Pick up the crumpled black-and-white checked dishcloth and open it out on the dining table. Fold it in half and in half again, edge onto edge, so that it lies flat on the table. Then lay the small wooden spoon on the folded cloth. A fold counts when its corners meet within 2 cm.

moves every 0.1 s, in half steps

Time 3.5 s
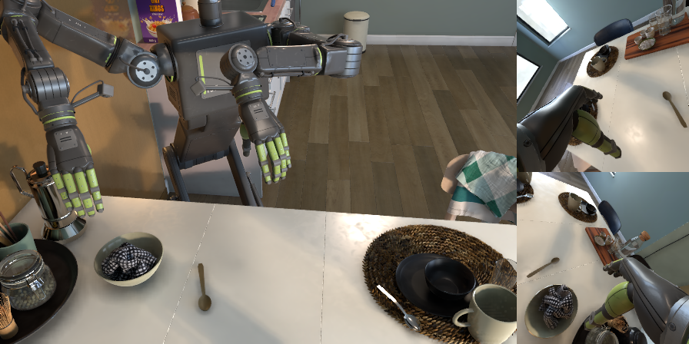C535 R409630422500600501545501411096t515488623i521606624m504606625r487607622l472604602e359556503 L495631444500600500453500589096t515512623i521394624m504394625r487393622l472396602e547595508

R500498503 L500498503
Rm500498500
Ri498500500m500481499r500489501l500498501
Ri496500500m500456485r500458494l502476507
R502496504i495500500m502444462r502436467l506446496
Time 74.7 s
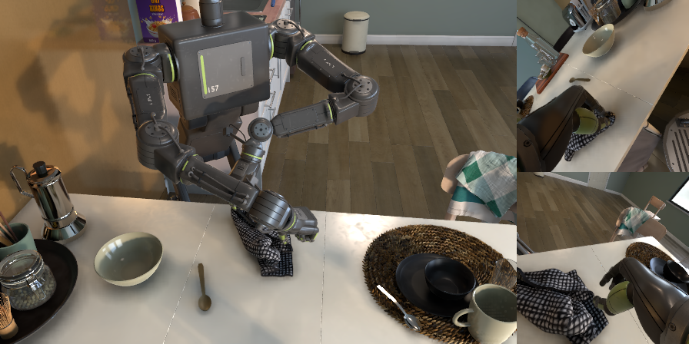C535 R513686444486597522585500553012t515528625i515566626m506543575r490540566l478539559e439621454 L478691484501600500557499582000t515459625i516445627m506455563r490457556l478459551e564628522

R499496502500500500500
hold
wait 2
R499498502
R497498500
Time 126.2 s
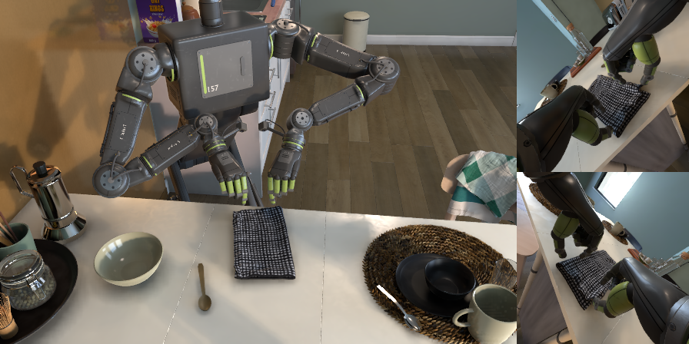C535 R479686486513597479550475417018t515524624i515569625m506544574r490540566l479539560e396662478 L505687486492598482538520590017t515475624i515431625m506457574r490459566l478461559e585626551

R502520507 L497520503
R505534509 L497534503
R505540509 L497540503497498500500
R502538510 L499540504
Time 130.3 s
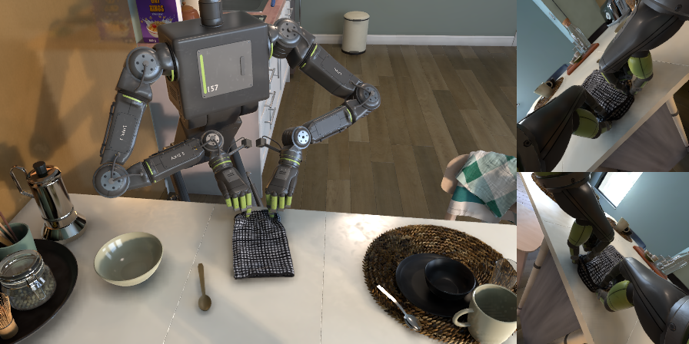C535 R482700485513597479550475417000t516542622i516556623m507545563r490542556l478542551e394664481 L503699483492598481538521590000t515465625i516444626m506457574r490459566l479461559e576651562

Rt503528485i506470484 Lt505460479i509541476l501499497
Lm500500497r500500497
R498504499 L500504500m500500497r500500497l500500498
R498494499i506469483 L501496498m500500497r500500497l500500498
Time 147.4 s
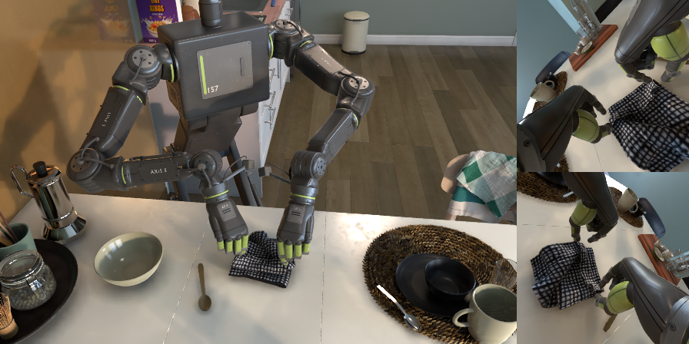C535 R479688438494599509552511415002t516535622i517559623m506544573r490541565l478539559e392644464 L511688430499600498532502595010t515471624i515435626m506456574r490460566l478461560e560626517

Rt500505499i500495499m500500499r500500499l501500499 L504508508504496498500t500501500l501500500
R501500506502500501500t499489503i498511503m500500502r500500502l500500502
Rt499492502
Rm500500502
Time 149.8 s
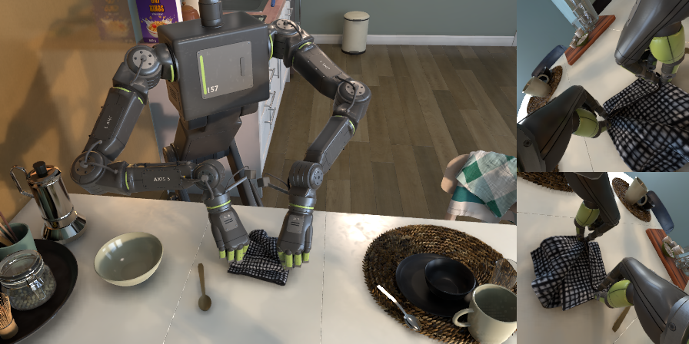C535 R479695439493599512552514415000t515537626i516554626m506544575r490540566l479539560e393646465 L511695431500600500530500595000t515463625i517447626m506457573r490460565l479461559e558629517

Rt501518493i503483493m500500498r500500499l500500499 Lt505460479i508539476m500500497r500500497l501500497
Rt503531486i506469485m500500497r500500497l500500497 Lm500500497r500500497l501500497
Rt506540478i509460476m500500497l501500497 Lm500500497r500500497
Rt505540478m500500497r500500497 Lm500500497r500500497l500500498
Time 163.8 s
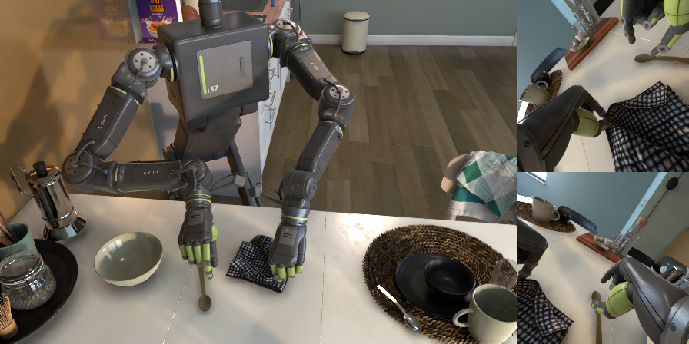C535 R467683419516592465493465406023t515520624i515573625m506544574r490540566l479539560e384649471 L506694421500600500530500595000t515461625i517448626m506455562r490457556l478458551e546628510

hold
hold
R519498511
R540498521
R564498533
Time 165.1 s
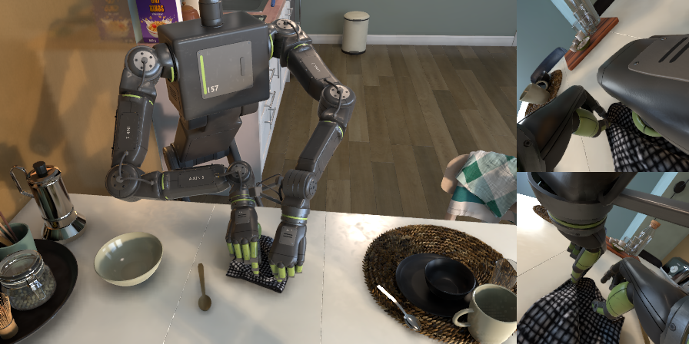C535 R492692427515592465493465407023t515520624i515573625m506544574r490540566l479539560e409659471 L507694421500600500530500595000t515461625i517448626m506455562r490457556l478458551e546628510

R486504483
R482500493
R479498506
R477498512
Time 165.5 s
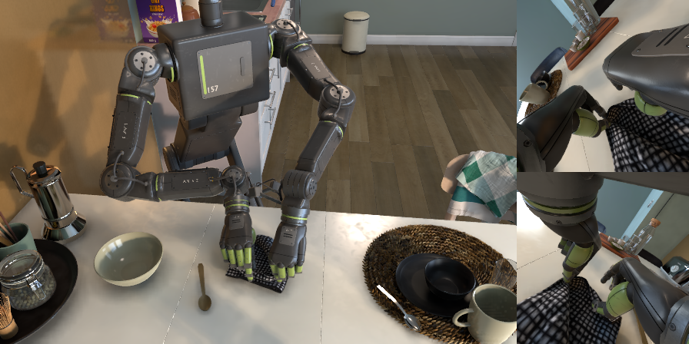C535 R488693425516592465493465406023t515520624i515573625m506544574r490540566l479539560e405659471 L507694421500600500530500595000t515461625i517448626m506455562r490457556l478458551e546628510

R478498513
R480498512e480494499
R480496509
R482490500 Li508538477
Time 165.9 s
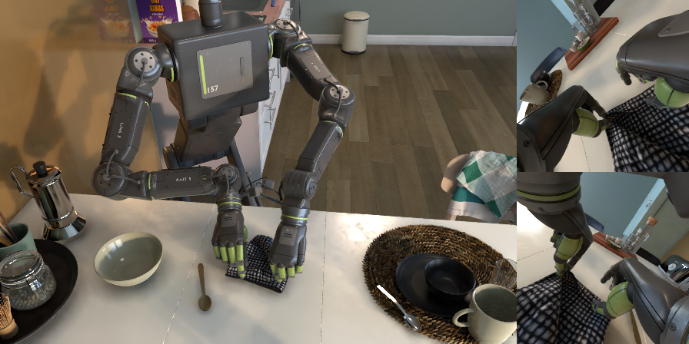C535 R483693427516592464493465407023t515520624i515573625m506544574r490540566l479539560e400658472 L507694421500600500530500595000t515461625i517448626m506455562r490457556l478458551e546628510

R485488493
R489488485
R488490483
R487494481
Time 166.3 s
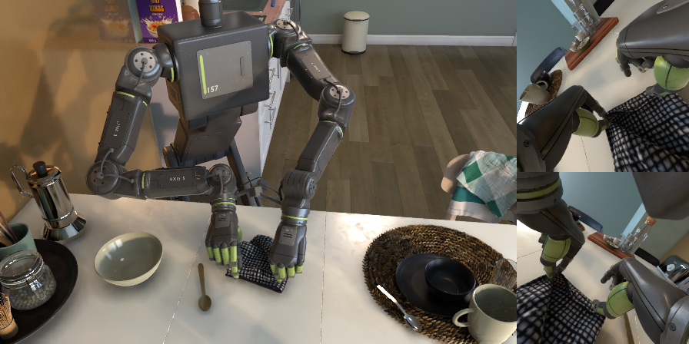C535 R480691424516592465493465406023t515520624i515573625m506544574r490540566l479539560e397656471 L507694421500600500530500595000t515461625i517448626m506455562r490457556l478458551e546628510

R485498480
R484502479
R484502479
R480498478
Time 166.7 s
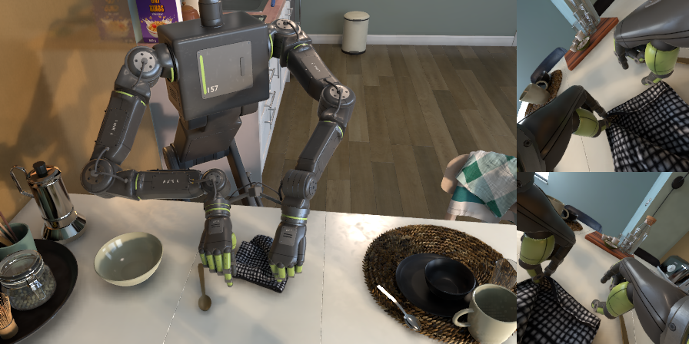C535 R477692419516592465493465406023t515520624i515573625m506544574r490540566l479539560e394655471 L506694421500600500530500595000t515461625i517448626m506455562r490457556l478458551e546628510

R478492476
R476480482e478478492
R474466491
R475462502
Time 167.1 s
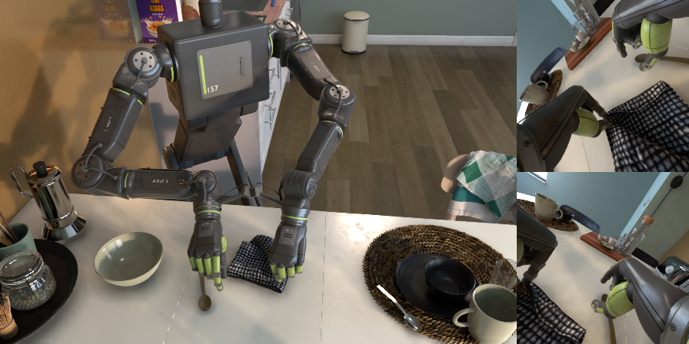C535 R471688415516592465493465406023t515520624i515573625m506544574r490540566l479539560e389651470 L507694421500600500530500595000t515461625i517448626m506455562r490457556l478458551e546628510

R481464510
R491476508
hold
hold
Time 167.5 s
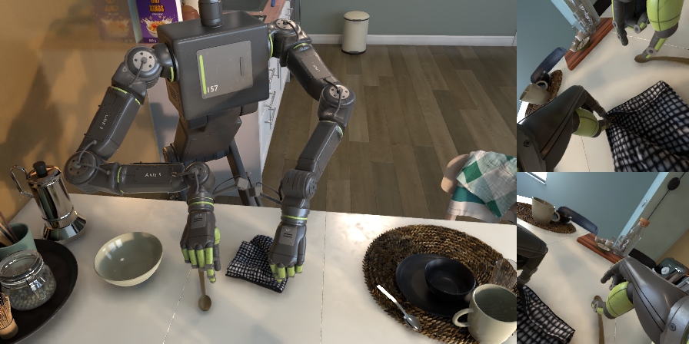C535 R468683415516592465493465406023t515520624i515573625m506544574r490540566l479539560e386649470 L507694421500600500530500595000t515461625i517448626m506455562r490457556l478458551e546628510

hold
R508502515504500501500t500506500i500496500
R517506530510502501500
R527510546516504503500i500496500
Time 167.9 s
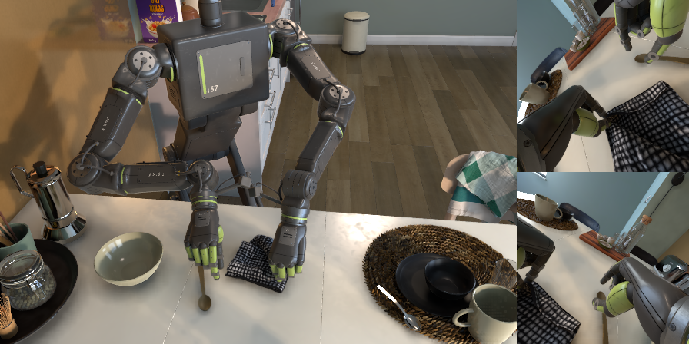C535 R471685419515594469492470405017t515525624i515570625m506544574r490540566l479539560e388650470 L506694421500600500530500595000t515461625i517448626m506455562r490457556l478458551e546628510

R535514555520504504500t500503499i500497499
R536520556520504501500t501511497i501488497m500500498r500500498l500500498e544518497
R531524550517504501500t500503499i500497499m500500499r500500499l500500499
R521528531t501510498i501491498m500500498r500500498l500500498
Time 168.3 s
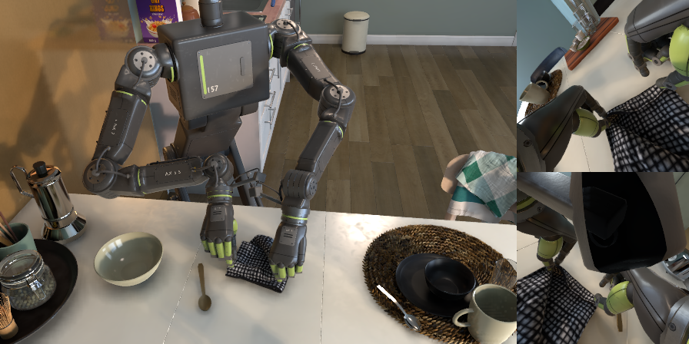C535 R478690431513597482490483402007t516532623i516563624m506543573r490540565l478539559e397654469 L507694421500600500530500595000t515461625i517448626m506455562r490457556l478458551e546628510

R511530515504500501500t499494502i499506502m500500502r500500501l500500501
R505528507t500502500i500498500m500500501r499500500l501500500
R505522504t499493502i499505502m500500502r500500502l500500501
R503512503r500500501
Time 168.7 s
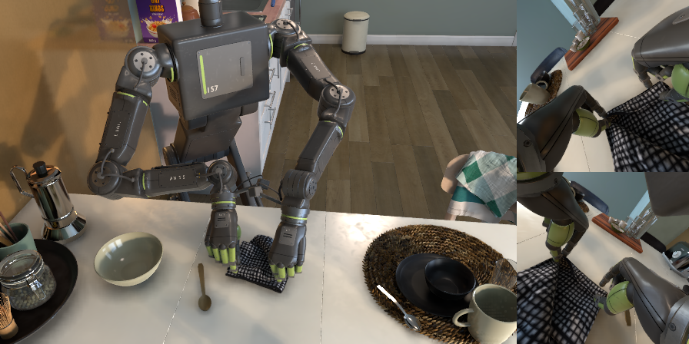C535 R479696432512598483490484402009t515530624i516565625m506543574r490540566l479539559e398657471 L506694421500600500530500595000t515461625i517448626m506455562r490457556l478458551e546628510

R502502504t499495501l500500501
Rt500496500
R500498503t500496500
hold
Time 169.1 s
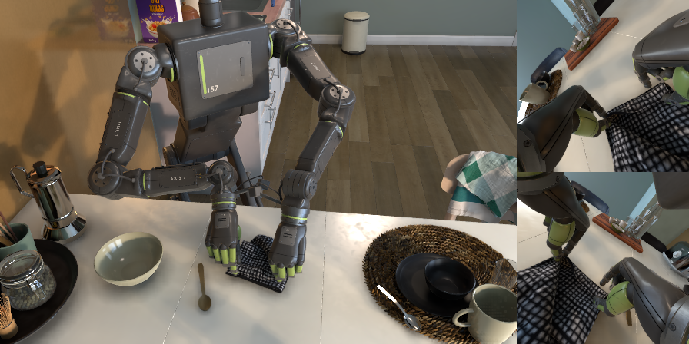C535 R479696432512598483490484402014t515527624i515567626m506543574r490540566l479539560e398657471 L506694421500600500530500595000t515461625i517448626m506455562r490457556l478458551e546628510

Rt500503501i500495500
R502500501
R502502501t500504500i500494500
R500502500t500505500i501494500
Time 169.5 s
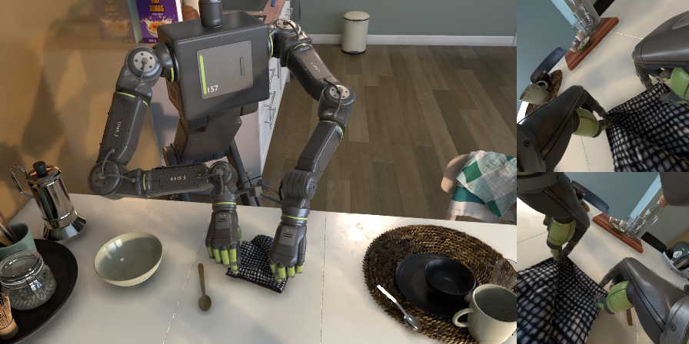C535 R479696432512598483490484402007t515531624i515562626m506543574r490540566l479539560e398657471 L507694421500600500530500595000t515461625i517448626m506455562r490457556l478458551e546628510

R500502497t500505500i501494500
R499500494i501494500
R499500494t500505500i501493500
R498500496t500505500i501493500
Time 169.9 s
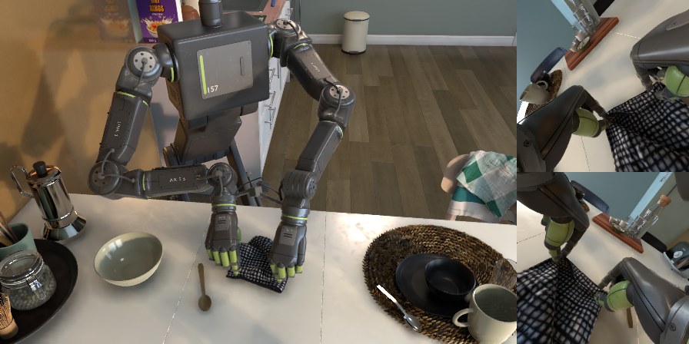C535 R479696430512598483490484402001t516534625i516557627m506543574r490540566l479539560e398657471 L507694421500600500530500595000t515461625i517448626m506455562r490457556l478458551e546628510

R500500497t500506499i501492498
R500500497t499507499i501491497
Rt500506498i501493498
Rt501520493i503479492m500500498r500500498l500500498
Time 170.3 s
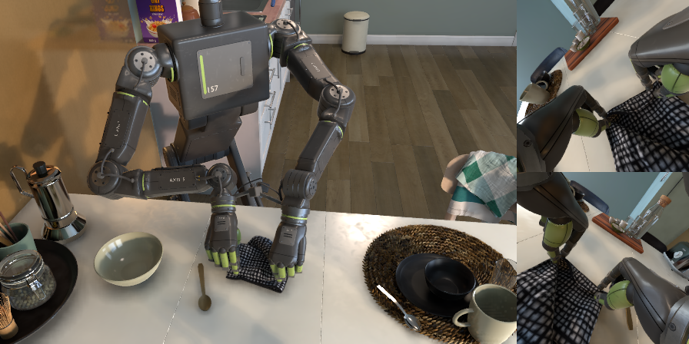C535 R479696430512598483490484402000t515535625i517555626m506543574r490540566l479539560e398657471 L507694421500600500530500595000t515461625i517448626m506455562r490457556l478458551e546628510

Rt504533484i507467483m500500497r500500497
Rt504539479i507461476m500500497l501500497
Ri506462476m500500497r500500497
Rt505537480m500500497r500500497l501501498
Rm500500497l501500498
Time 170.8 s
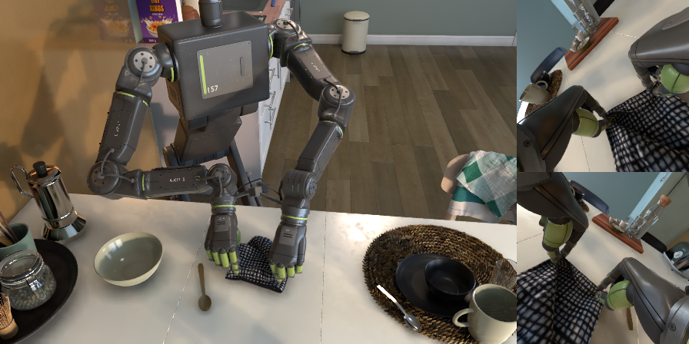C535 R479696430512598482490484402000t514538624i517552626m506543570r490540562l479540556e398657471 L506694421500600500530500595000t515461625i517448626m506455562r490457556l478458551e546628510

R500498503t506537480i508462477m500500497r500500497l500500498
R500492503m500500497l500500498
R500484503m500500497r500501497l500500498
R500480503m500500497r500501497l500501498
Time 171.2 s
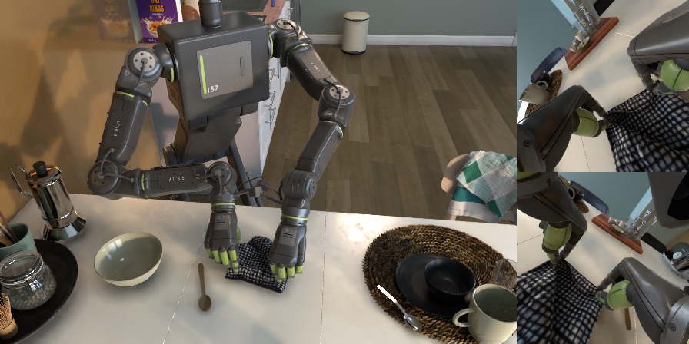C535 R479694430512598483490484402000t515538624i517552626m506544566r490540559l479540554e398656471 L506694421500600500530500595000t515461625i517448626m506455562r490457556l478458551e546628510

R502478501m500500497l500501498
R502480501m500501498r500501498l500501498
R500484503m500501498
R500490503r499501499l500501499
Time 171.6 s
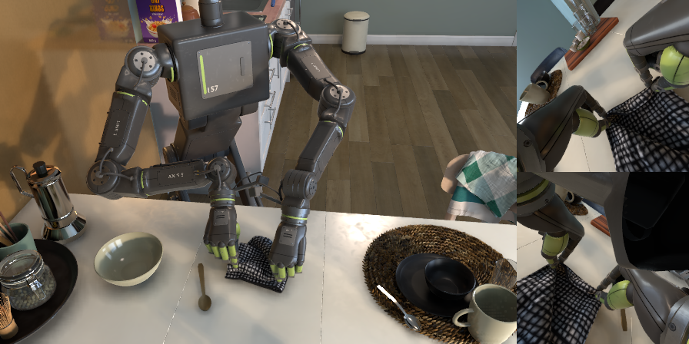C535 R478691430512598482490484402000t515538624i517552626m506544563r490541557l478541551e398656470 L507694421500600500530500595000t515461625i517448626m506455562r490457556l478458551e546628510

Rm500501499r499501499
Rr499502499
hold
Lt505464481i508536479m500500501
L500496503t502479490i504521489m500501504r500501502l500501501
L500494503t501500498i500497499m500500507r500502506l501502505
